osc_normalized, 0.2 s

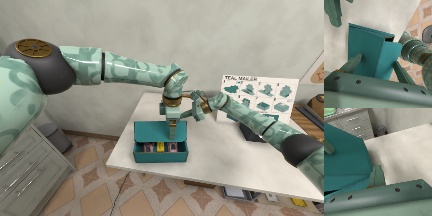R 620 -107 973, 16 81 -57, 98 -19 1, 0. L 480 -37 1038, -5 -1 -100, -100 -2 5, 91. Base. Head 0 38. Camera 149 0 1396, 79 0 -62, 0 -100 0

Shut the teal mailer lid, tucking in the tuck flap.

[0.018, 0.046, -0.229, 0.000, 0.000, 0.000, 1.00, 0.000, 0.000, 0.000, 0.000, 0.000, 0.000, -0.65, 0.000, 0.000, 0.000, 0.000, 0.000]
